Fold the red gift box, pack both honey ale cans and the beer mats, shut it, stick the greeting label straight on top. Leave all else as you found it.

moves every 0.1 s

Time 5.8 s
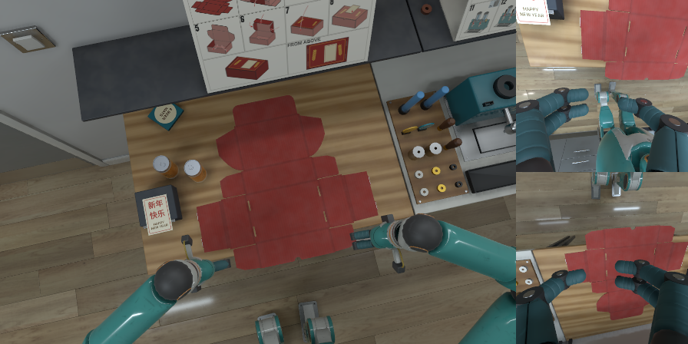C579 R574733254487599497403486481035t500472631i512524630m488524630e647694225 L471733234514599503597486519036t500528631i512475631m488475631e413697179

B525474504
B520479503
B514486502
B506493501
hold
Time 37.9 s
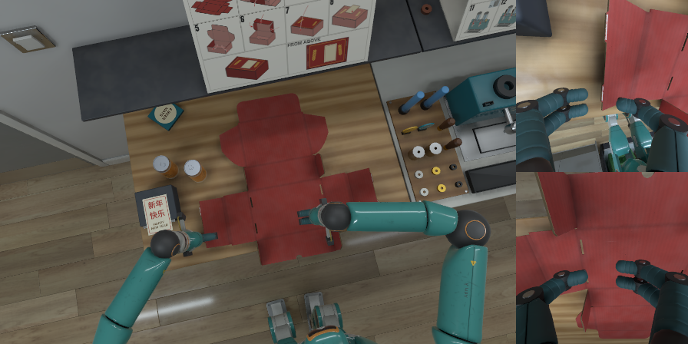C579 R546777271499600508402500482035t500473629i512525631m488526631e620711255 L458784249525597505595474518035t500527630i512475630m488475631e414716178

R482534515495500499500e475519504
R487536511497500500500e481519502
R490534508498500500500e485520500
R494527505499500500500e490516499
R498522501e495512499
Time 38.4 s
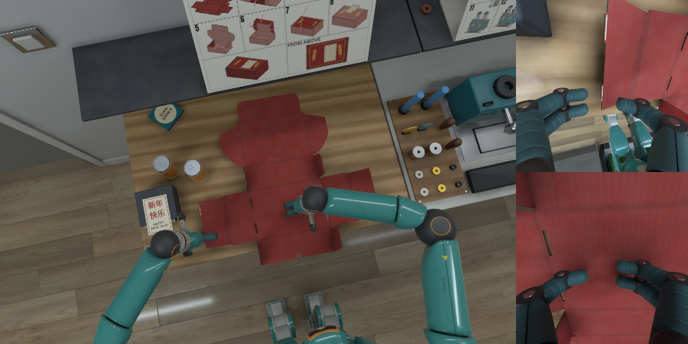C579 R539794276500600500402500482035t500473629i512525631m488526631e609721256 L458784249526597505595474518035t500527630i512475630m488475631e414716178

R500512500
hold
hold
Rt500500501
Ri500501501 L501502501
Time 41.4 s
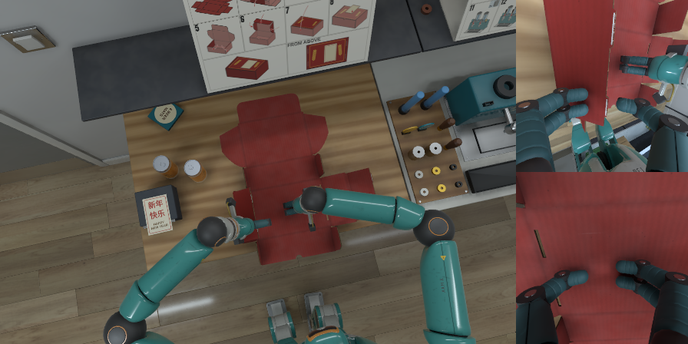C579 R539797277500600501402500482035t500474630i512525631m488525631e609722256 L500765259545589508587454516035t500527630i512474631m488475631e424718198

L526500506502500492500
L525502505501500492500
Rt500499501 L523502505501500492500
L514502503501500495500
Rm500502501 L504499502
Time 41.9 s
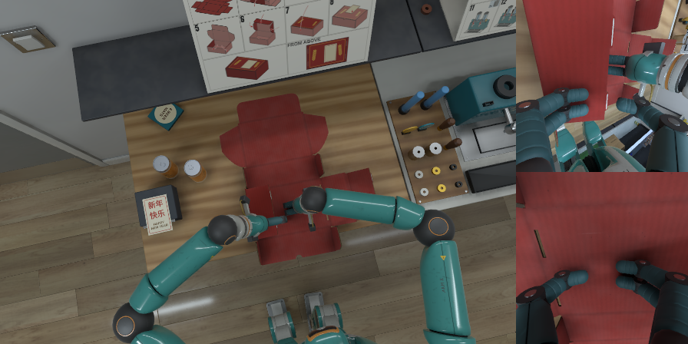C579 R539797277500600500402500482035t500474630i512525631m488525631e609722256 L513765261556582510581443515035t500527630i512475631m488475631e427723201

L490487499499500504500
L479475497498500509500m500499500
Ri500503502 L475470496498500511500
L476473496498500510500
Rm500503501 L485484498498500506500i500500499
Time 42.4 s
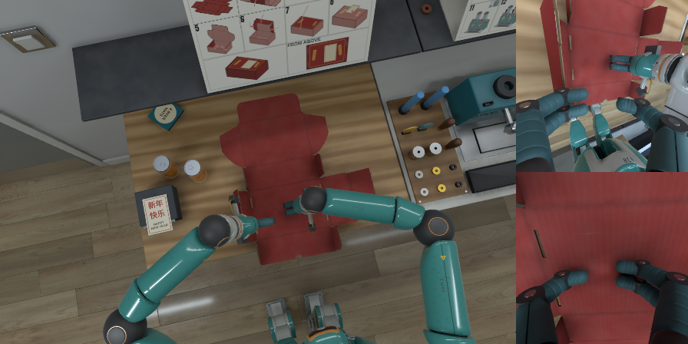C579 R539797277500600500402500482035t500474630i512525631m488525631e609722256 L502753259543590508588456517035t500527630i512475631m488474631e426713200

L495495500499500503500
Li500499500
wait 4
L499501501
Rm500502501
hold
hold
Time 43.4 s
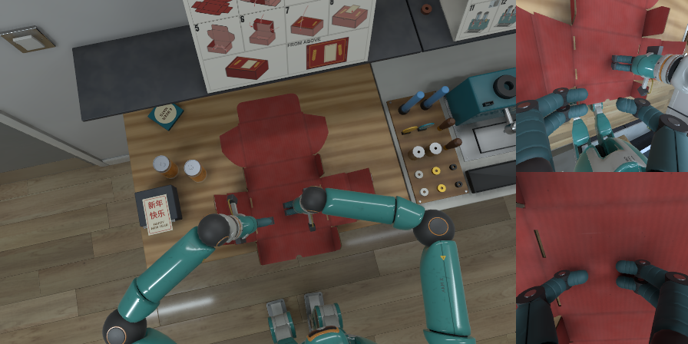C579 R539797277500600500402500482035t500474630i512525631m488526631e609722256 L501752259541591508589458517035t500527630i512474631m488474631e426712200

R505487501 L506511505499500505500
R510469502 L512521510498500510500
R519461504500500503500t500500499i500500499m500499500 L516523512498500511500
R528466505499500505500i500498498 L516523510498500512500
R535470506498500506500m500498499 L515526510498500512500
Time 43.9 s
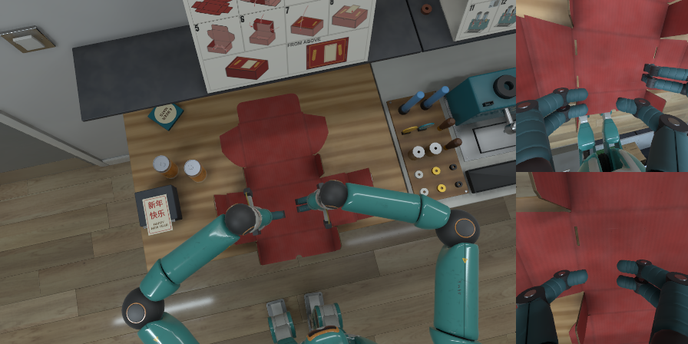C579 R547782278496600500402496482037t500473630i512527631m488527631e619715255 L507762263526596505595473518035t500527630i512474631m488474631e435714211

R539473507498500506500e545484489 L515529512498500513500
R542477508498500507500 L515534512498500513500
R544480509498500507500 L515538512498500513500
R546487509498500506500 L511542510498500511500e530512518
R548493509499500506500 L508541507499500507500
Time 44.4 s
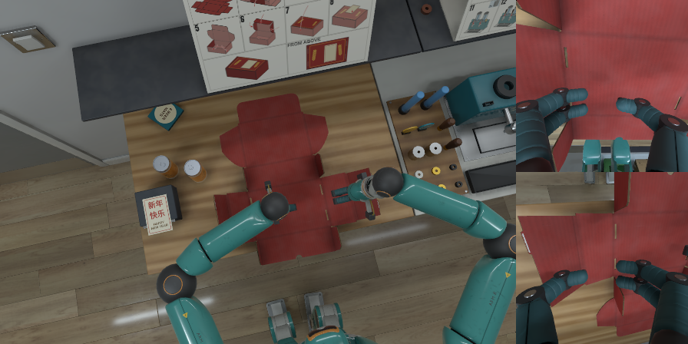C579 R572770283482598497403482482036t500473629i512526630m488526631e644709247 L514784270502600500598498518035t500527630i512474631m488474631e452719223

R548496509499500506500 L504537503500500504500
R547498509498501506500e532495477 L501532501
R538508508499501504500 L500525500
R527518505500500502500 L499519500
R514516502 L500512499
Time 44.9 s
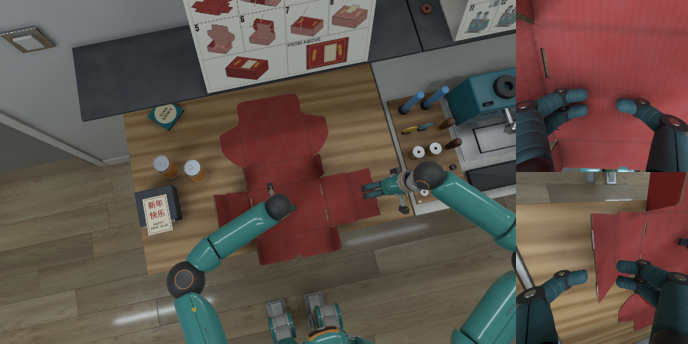C579 R593774286475597496405474483036t500473629i512526630m488526631e659709237 L515796270500600500598500518035t500527629i512474630m488474630e456726224

Lm500500501
R500501501 Lt500500501
hold
R500503501 Lt500499501
R499516501 Lt500497500i500502500m500502500
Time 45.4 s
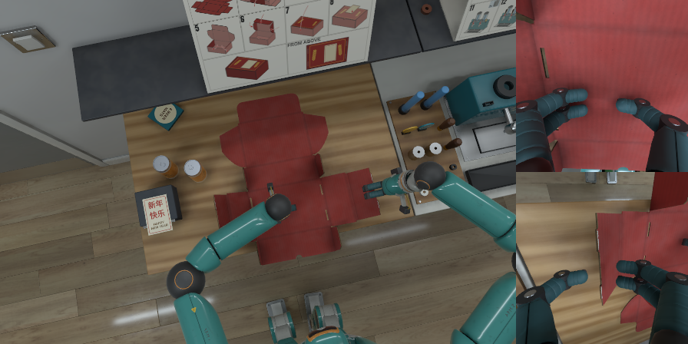C579 R593775286475597496405474483036t500473629i512526630m488526631e660710236 L515796270500600501598500518035t500527629i512474630m488474629e456726224

R496528501 Lt500496499i500503500m500503500
R487520499
R479503497
R476492496 Lt500499501
R478488496
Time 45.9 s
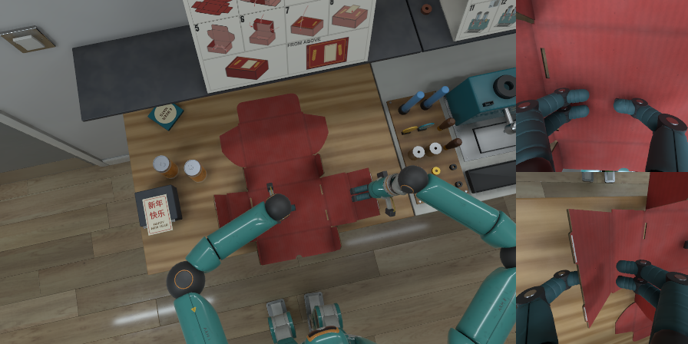C579 R584780285475597496405475483036t500473629i512526630m488526631e656714240 L515797270500600501598500518030t500523627i512476629m488476628e456726224

R479485497499500501500 Lt500500501m500500501
R479484497499500502500e492493506 Lt500501502i500500502m500500502
R479485497499500504500 Lt500502502
R479485497499500505500t500501500
R478485497499500505500 Li500499502m500499502
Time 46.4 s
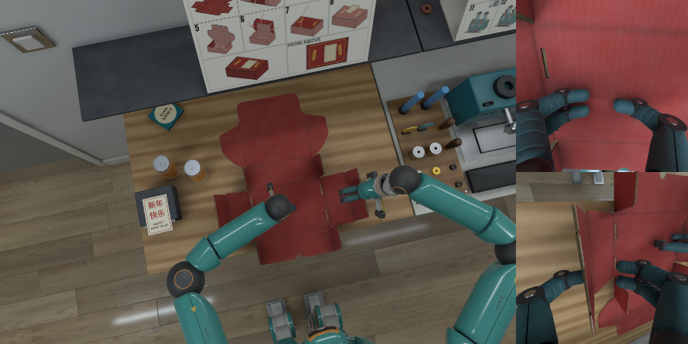C579 R574772283470595495406470483036t500473629i512526630m488526631e651712243 L515797270500600501598500518029t500523628i512476629m488476629e456726224

R477488496499500506500
R476489496499500507500 Lt500503502
R477490496498500507500
R476492496498500507500
R475494497499500507500
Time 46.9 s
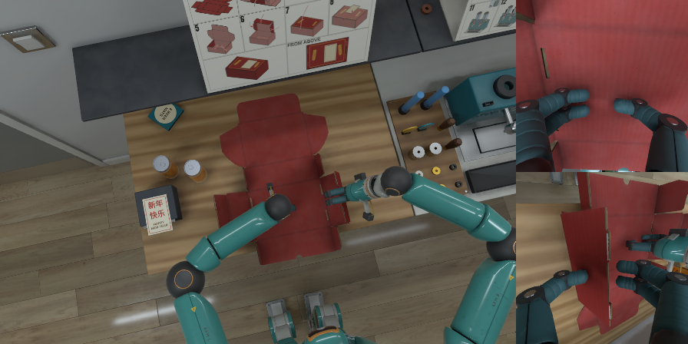C579 R559766280458590493411457484036t500473629i512526630m488526631e648713245 L515797270499600501598500518030t500523628i512476629m488476629e456726224

R475496496499500508500e491503505
R474498496498500508500e492504504
R474500496498500508500
R476502496498500508500t500501501
R486501498
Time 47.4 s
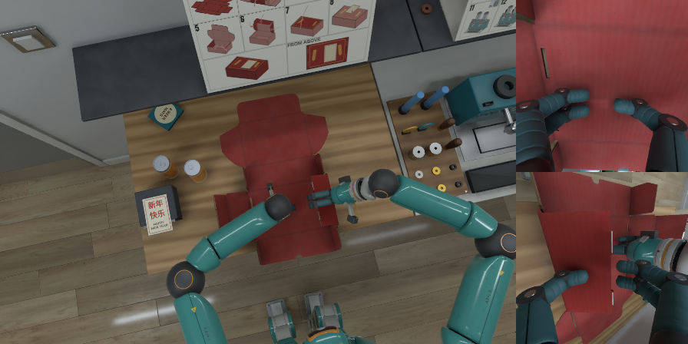C579 R546765278445583490418445485035t500474630i512526630m488526631e643716248 L515797270500600501598500518030t500523628i512477629m488476629e456726224

R497498501500500501500
R508487503501500496500
R517477504502500492500
R522472505502500490500
R522474505502500490500t500500499
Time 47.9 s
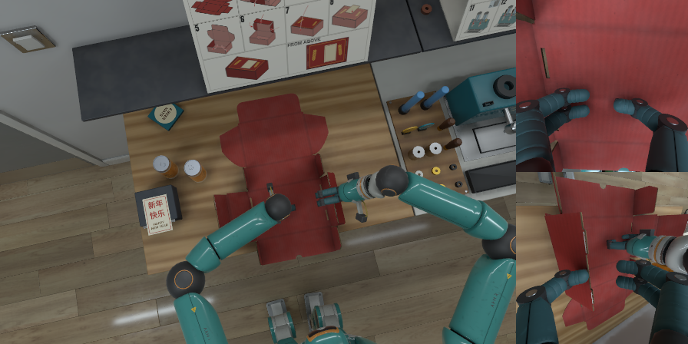C579 R552756279454588492413453484035t500474630i512526630m488526631e643710247 L515797270500600501598500518030t500523628i512477629m488476629e456726224

R513485503501500494500
R504496502
Rt500499500
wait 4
R500501501
hold
hold
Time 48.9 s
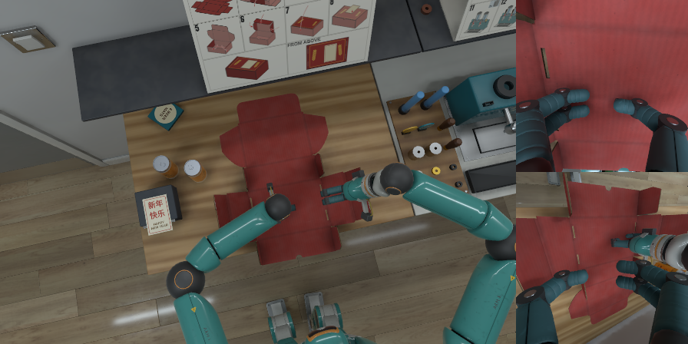C579 R555752280458591493411458484035t500473629i512526630m488526631e644707247 L515797270500600501598500518030t500523628i512477629m488476629e456726224

R503506488505501495500 L500487500
R507512475510502490500e508487494 L498469502499500499500
R508513469513502488500 L492457509499500499500t500502501i500499501m500499501
R508514469512502488500 L484460514497500500500i500499500
R508515469512502487500 L478464522496500499500
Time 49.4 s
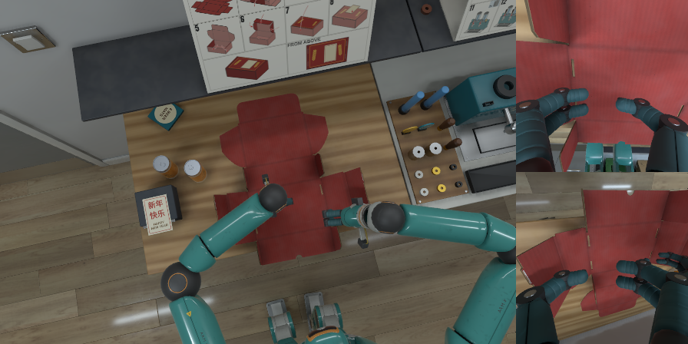C579 R559758266476596513404479481035t500473629i512526630m488526631e646702245 L510779275500600497598500518034t500527630i512475631m488475631e455718225

R509515470512502487500 L474471527496500499500
R508516471511502488500 L472483530496500500500
R508519472510502490500 L471494532497500500500
R506525477506501494500 L472503532497500500500
R504531482503501497500 L474507531498500500500
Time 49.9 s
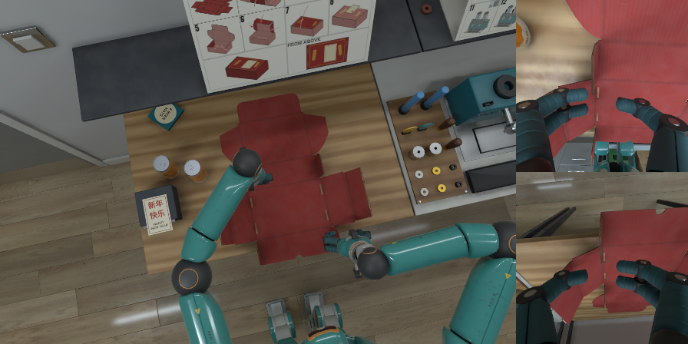C579 R563769253493595530402499482035t500473629i512526630m488526631e640703248 L495774292502599490598500518035t500527630i512475631m488475631e462715228

R502528488e493513505 L481507524499500500500
R501514494 L490504512
hold
hold
R500501500
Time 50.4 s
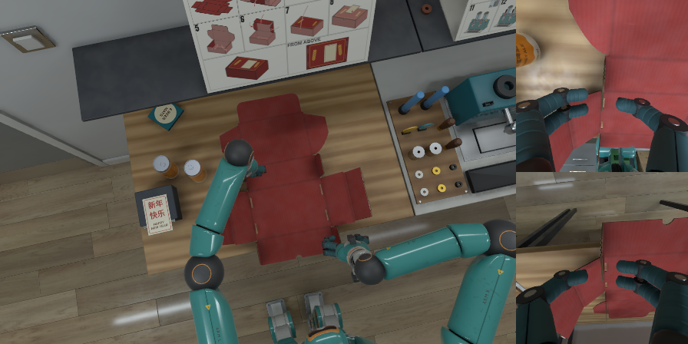C579 R564775250494595531402500482035t500473629i512526630m488526631e638706249 L491775296502599490598500518035t500527630i512475631m488475631e469716230

hold
R500502500t500503500i500497500m500497500 L500502500t500496500i500503500m500504500
R499510503t500505500i500495500m500495500 L500511498t500494500i500505500m500505500
R498521507 L501523497t500495500
R497527508t500499500i500500501m500499500 L501529497t500497498i500503499m500502499
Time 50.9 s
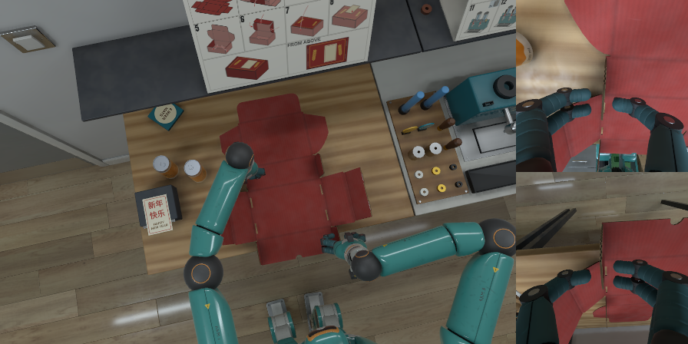C579 R563781252494595530402500483027t500478629i512522630m488522630e638710250 L491782296502599490598500518025t500522630i512479631m488479631e468718230

R497526508t500502499i500498499m500498499 L502527496t500501500i500502500m500501500
R498516505t500499500i500498500m500499500 L502517497t500500499i500503499m500503499
Rt500502499i500497499m500497499 Lt500495498i500506498m500507498
R500501500t500506497i500493498m500494498 Lt500499500i500501500m500501500
Rt500501500i500499500m500499500 Lt500500501i500499501m500498501
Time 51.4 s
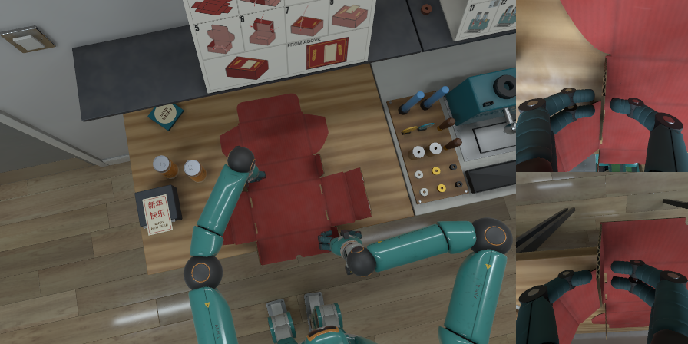C579 R562787254494595531402500482023t500479628i512519630m488519630e637714251 L492788295502599490598500518018t500519628i512483629m488484629e467722229

Rt500504499i500497499m500497499
Rt500498502i500503501m500503501 Li500498501
R500499500m500502501 Lm500499500
R500499499
hold
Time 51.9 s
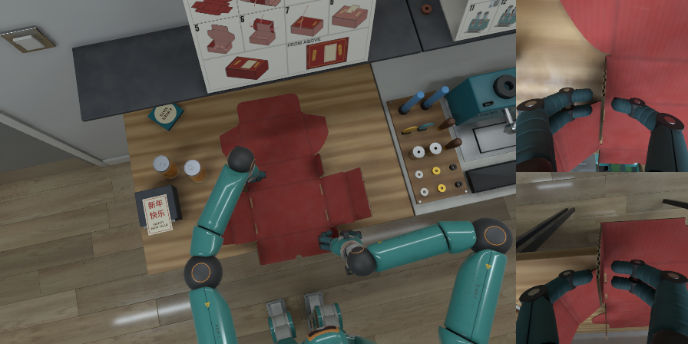C579 R563787254494595531402500482023t500479629i512520630m488519630e637714251 L492788295502599490598500518023t500521630i512480631m488480631e467722229

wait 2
Rt500506500i500496500m500496500 Lt500495500i500505500m500505500
hold
Ri500495500m500495500 Lt500495500i500505500m500505500
Rt500503500i500495500m500495500 Lt500497500i500505500m500505500
Rt500502500i500496500m500496500 Lt500497500i500505500m500505500
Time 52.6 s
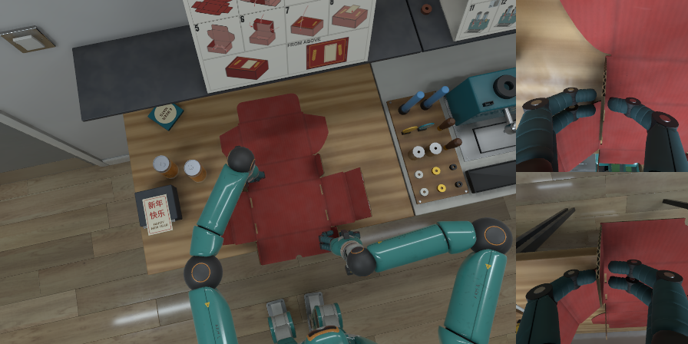C579 R562787254494595531402500482013t500485629i512515630m488515630e637714251 L492788295502599490598500518013t500516630i512486631m488485631e467722229

Rt500502500i500495500m500495500 Li500505500m500505500
Rt500503500i500495500m500495500 Lt500497500i500505500m500505500
Rt500503500 Lt500496500i500505500m500505500
Rt500504500i500495500m500495500 Lt500496500i500505500m500505500
Rt500504500i500495500m500495500 Lt500496500i500505500m500505500
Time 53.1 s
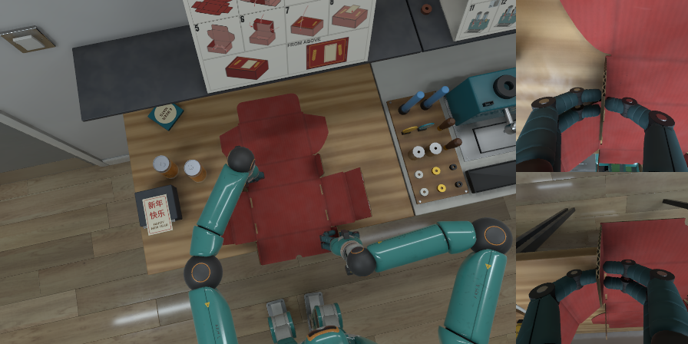C579 R562787254494595531402500482003t500488630i512509630m488509630e637714251 L492788295502599490598500518002t500511630i512492631m488492631e467722229

Rt500504500 Lt500498500i500501500
Rt500502498i500499499m500499499 Lt500495496i500505497m500504497
Rt500509493i500494495m500494495 Lt500488490i500510493m500509493
Rt500515488i500488492m500488492 Lt500482485i500515489m500514489
Rt500517487i500486491m500486491 Lt500484487i500514490m500513491
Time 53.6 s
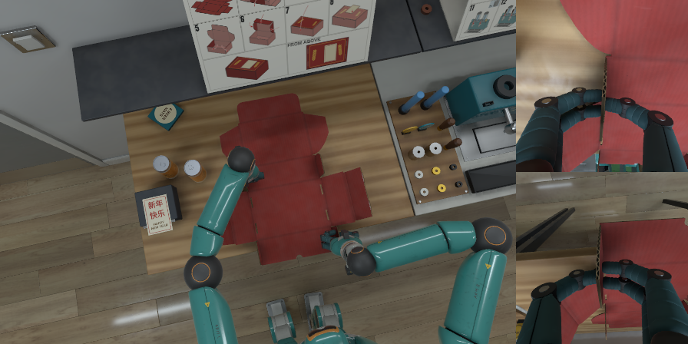C579 R562787254494595531402500482000t500491628i512507630m488506630e637714251 L492788295502599490598500518000t500509629i512494630m488494630e467722229

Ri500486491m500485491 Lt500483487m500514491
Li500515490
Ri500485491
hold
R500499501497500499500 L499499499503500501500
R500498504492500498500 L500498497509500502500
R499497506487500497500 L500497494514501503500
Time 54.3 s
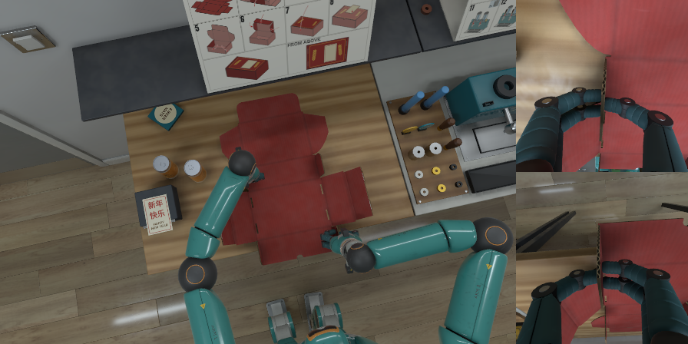C579 R562787255495597525402500482000t500491629i512506630m488506630e637714251 L492787294501600496598500518000t500509629i512494630m488495630e462721228

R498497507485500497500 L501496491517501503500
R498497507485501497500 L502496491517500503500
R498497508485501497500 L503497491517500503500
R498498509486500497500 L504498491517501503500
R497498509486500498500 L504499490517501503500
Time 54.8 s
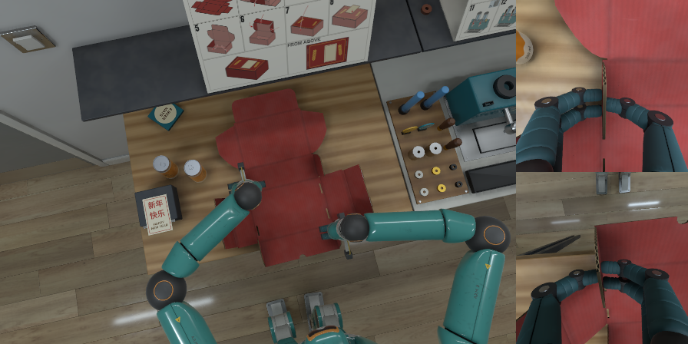C579 R562785257501600497402501482000t500491629i512505630m488507630e634713252 L492785291494596528598501519000t500509629i512494631m488495630e445719219

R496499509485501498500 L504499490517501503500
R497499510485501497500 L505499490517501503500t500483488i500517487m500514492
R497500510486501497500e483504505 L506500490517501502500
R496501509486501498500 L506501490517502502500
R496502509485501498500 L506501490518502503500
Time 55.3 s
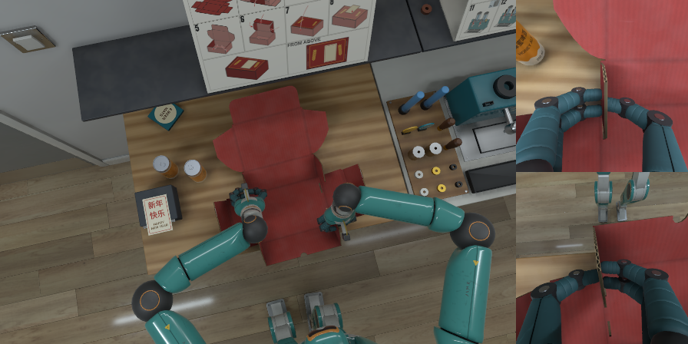C579 R562785260506596472402500482000t500491629i512505630m488507630e627716254 L493785287489583554598500519000t500509629i512493632m488494630e438721213

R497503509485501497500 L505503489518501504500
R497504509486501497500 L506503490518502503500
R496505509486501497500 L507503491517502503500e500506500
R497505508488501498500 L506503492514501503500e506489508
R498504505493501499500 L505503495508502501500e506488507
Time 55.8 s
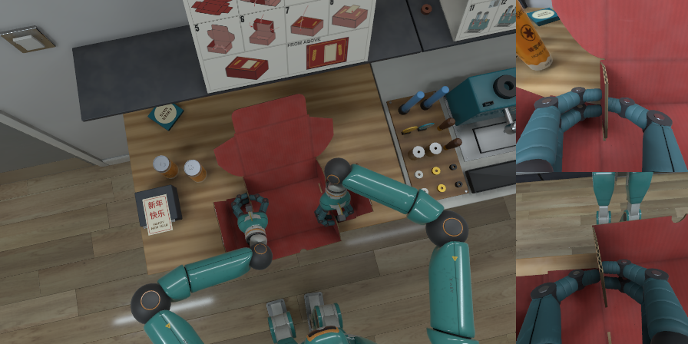C579 R561785264510583445402500482000t500490629i512505630m488506630e616722256 L493785283484559579598500519000t500509630i512493632m488494630e437723212

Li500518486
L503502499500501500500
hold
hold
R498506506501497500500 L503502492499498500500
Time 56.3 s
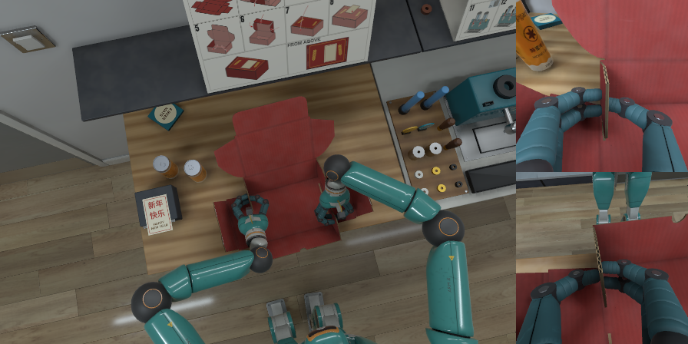C579 R561785264510582443402500481000t500490629i512505630m488506630e614722256 L493785282484557581598500520000t500509630i512493632m488494630e437722212

R497508511501494500500 L503502486499495500500
R497510513503495500500 L504504485500495500500
R497512513504497500500 L504505486500497501500
R496515512506498501500i500487491m500485488 L505509487498499500500
R495517510508500502500 L506513489496501499500
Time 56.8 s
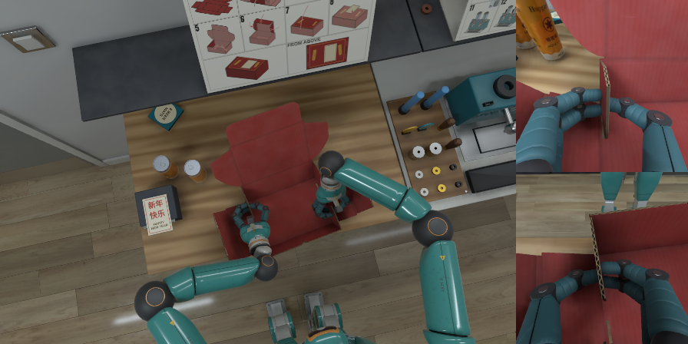C579 R560789271514585449404500473000t500490629i512505629m488506632e609724256 L493786276478557579596499528000t500509630i512493631m488494631e438725213

R497517508508501502500 L508517488491502498500t500483486i500516489m500515490
R498515505506501501500 L507519488488502498500
L505515493491501499500
hold
R499507501501500500500
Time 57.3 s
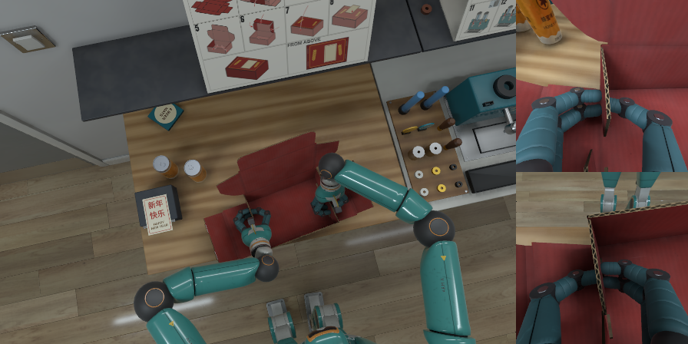C579 R559792272512588454403500474000t500490628i512505628m488506632e610724256 L495789272479566572596499528000t500509629i512492629m488494631e438724213

R499507500t500518488i500488493m500485488
hold
R499507500501501500500
Rt500514492i500490496m500488492 L503509499
R499506501t500505498i500496499m500496498 L504509495498499500500
Rt500499500i500501500m500501500 L506509490497497500500
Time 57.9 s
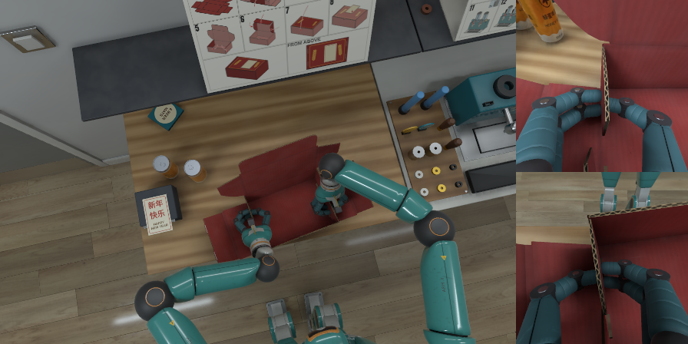C579 R559792273512588454404500474000t500490628i512505628m488507632e610724256 L495789271479566572596499530000t500509629i512493629m488494631e438725213

R499504501t500498500i500502500m500502500 L507508486497496500500
R499500501502501500500t500497500i500504500m500503500e501495500 L506507486497495500500e509504507
R499485501508500502500t500496499i500505500m500504499e514483500 L504507491493497499500
R500470499514500505500t500491500i500510501m500511498e528473499 L501506496489499498500
R502465497516499505500t500493501i500509502m500509499 L500506498487500496500
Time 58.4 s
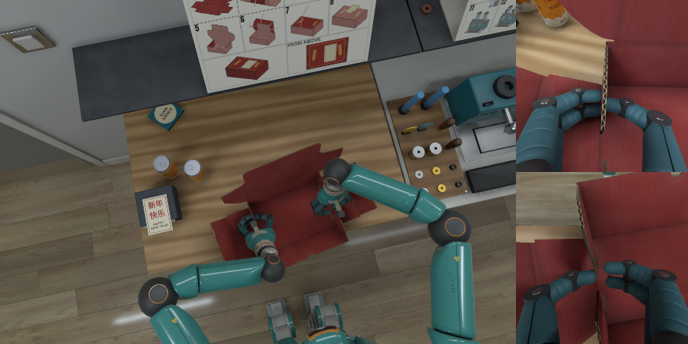C579 R559784273508594468403499474013t500483628i512512629m488514631e616718256 L497790267476575562593499536000t500508629i512494629m488494632e440724215

R505466495515497502500t500496501m500506499 L500506498486500496500
R506468493515495499500t500500501i500504502m500502500 L499506498486500496500
R508470491515494496500i500502501 L499506499487501496500
R514475487514494494500 L500506499491500497500
R519482484513495494500i500501500
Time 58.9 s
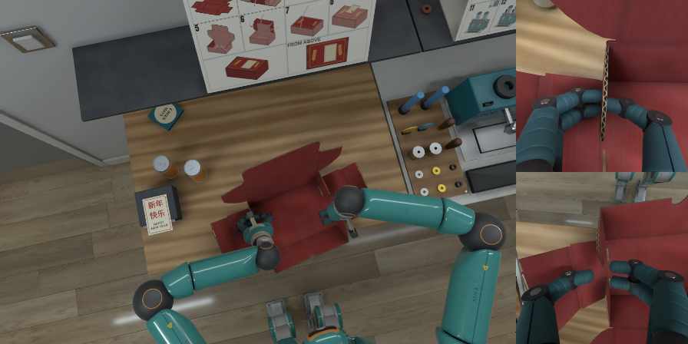C579 R564768268514599497407513466020t500481630i512517631m488518631e627704253 L497790266482586548593499536000t500508629i512493629m488494632e439720214

R525495480511497495500
R527507479508499496500e521493492
R517509487
R505503496501500499500
hold
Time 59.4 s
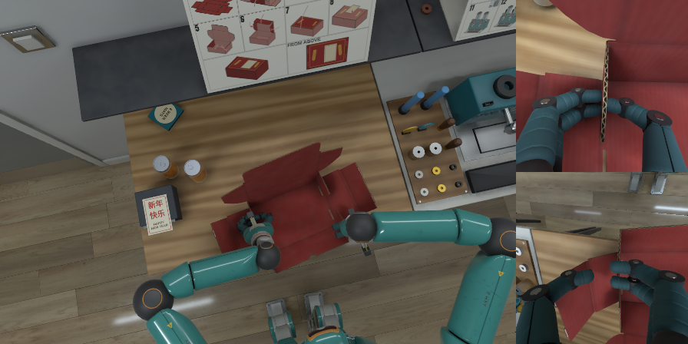C579 R573769262519598508408521466020t500481630i512518631m488518631e635700250 L497790266482586548593499536000t500508629i512493629m488494632e439720214

Li500515493m500516488
hold
hold
R500501501
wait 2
R500501500
hold
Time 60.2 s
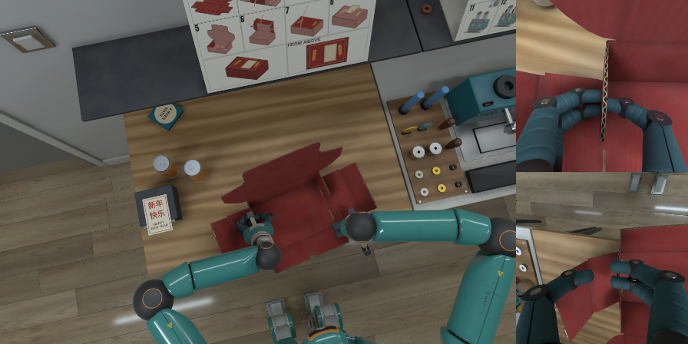C579 R573769262519598508408521466020t500481630i512518631m488518631e635701250 L497790266482586548593499536000t500508629i512493629m488494632e439720214

hold
R503508501500499500500
R506515503499498500500
R504514507499498500500
R499510512
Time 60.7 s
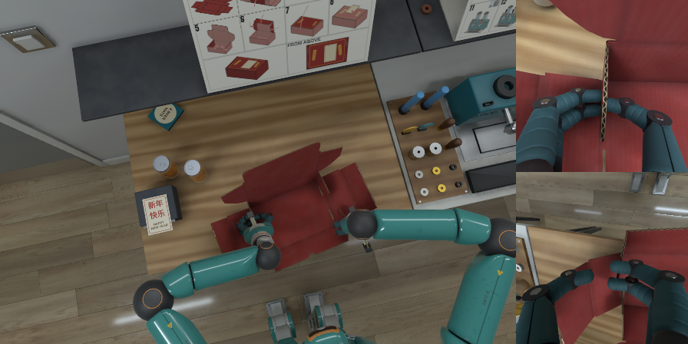C579 R574773264519598508409520464018t500481630i512518631m488513627e636703250 L497790266482586548593499536000t500508629i512493629m488494632e439720214

R495508516m500505504
R493506519m500507505
R492506520m500508506
R491507520m500508505
R492508519
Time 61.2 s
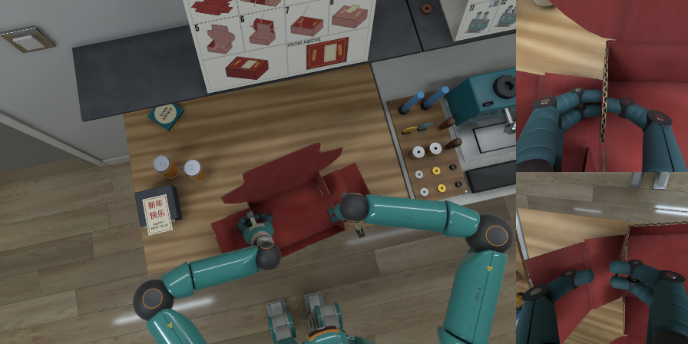C579 R570776274519598507409520463020t500481630i512517629m488519632e631705252 L497790266482586548593499536000t500508629i512493629m488494632e439720214

R492509518i500502502m500505502
R492509517m500502500
R493509516m500498498
R494510513i500503504m500496498
R494511509i500504504 Lt500484488m500516487
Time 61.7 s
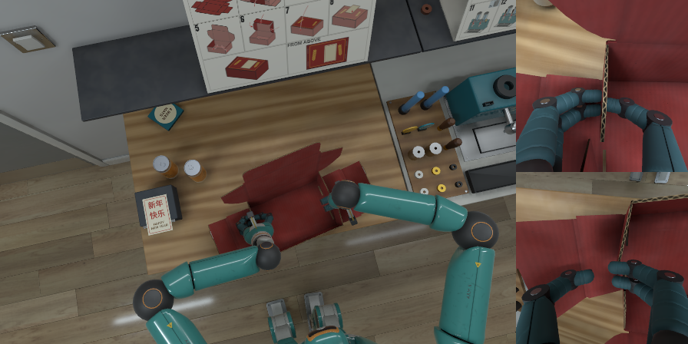C579 R567779282519598507409520463019t500481630i512515629m488520631e625708254 L497790266482586548593499536000t500508629i512493629m488494632e439720214

R496509505i500505504m500498499
Ri500507505
Ri500508505
hold
R501504499i500509506
R503501496i500509506e503495499
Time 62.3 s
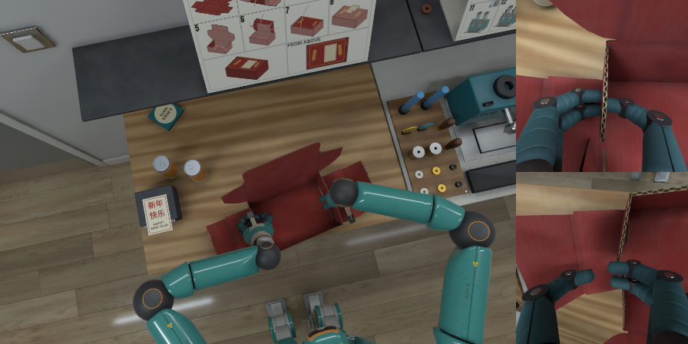C579 R566780283519598507409520463018t500481630i512515629m488518631e624709254 L497790266482586548593499536000t500508629i512493629m488494632e439720214

R506497491i500510506 L499506498
R508495486 L500507497501500502500
R507495485 L500508495504500503500
R504497490 L501509494506500503500
Ri500503501 L501508494505500503500
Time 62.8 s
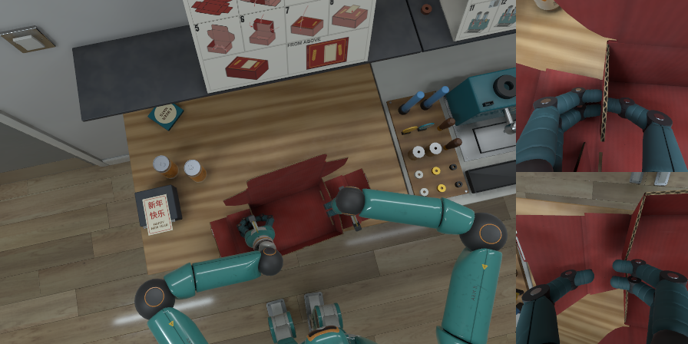C579 R569777277519598508409520464022t500481630i512522633m488518631e628706253 L497791265480581554594500535000t500509629i512494629m488494631e439722214

Ri500502501 L500507496502500502500
Ri500501500 L500506498500500501500
Ri500500499
hold
Ri500499500
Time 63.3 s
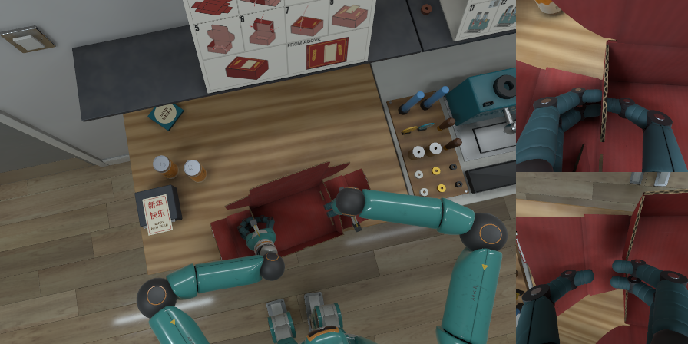C579 R569777277519598507409520463022t500481630i512521632m488518631e628706253 L498791265478579557594500535000t500508629i512494629m488494631e440723214

Ri500499500
Ri500499500
R498504500501502500500i500499500
R495508500501504500500
R494511501500503499500 Lt500484489i500515491
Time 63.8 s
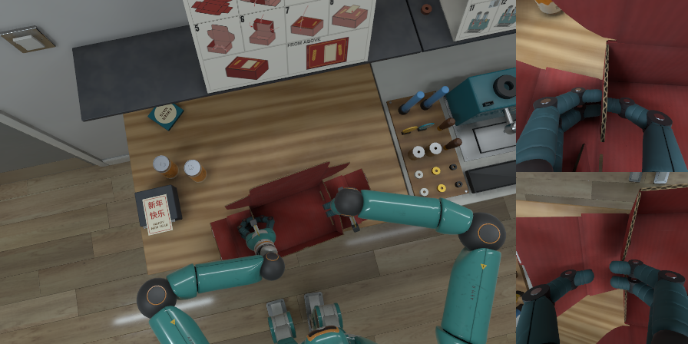C579 R568778277519598508408520466019t500481630i512517630m488518631e627707253 L498791265478579557594500535000t500508629i512494629m488494631e440723214

R495511502
R497509502
R499507502500500500500i500504503
Ri500505504
Rm500504503
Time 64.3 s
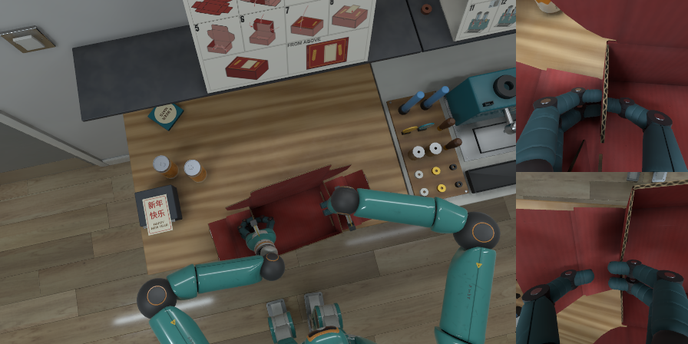C579 R566779278519598507408520467017t500481630i512515629m488515628e626708254 L498791264478579557594500535000t500509629i512494629m488494631e440724214

Ri500506504
Ri500506504m500505504
L499503500t500492495i500508496m500509494
Ri500507504m500506504 L499502500t500500499i500501500m500501500
Rm500506504 L500500500t500502500i500499500m500499500
Ri500507504m500506505 L500498500t500503500i500497500m500497500
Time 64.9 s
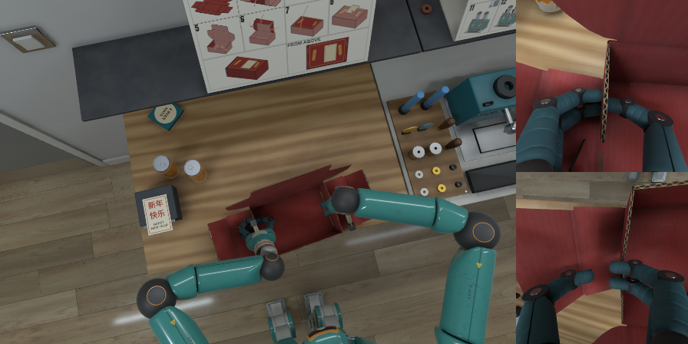C579 R566779278518598507408520467018t500481630i512517630m488516629e626708254 L498791264478579557594500535000t500510629i512494630m488493632e440723214

Rm500506505 L500490499t500503500i500496500m500496499
Rm500507505 L501476497t500508501i500491500m500489499
L502468495499500499500t500515501i500484501m500483499
L502467494497500498500t500521502i500478503m500479501e496476497
Rm500507504 L500471493494501497500i500482502m500483501
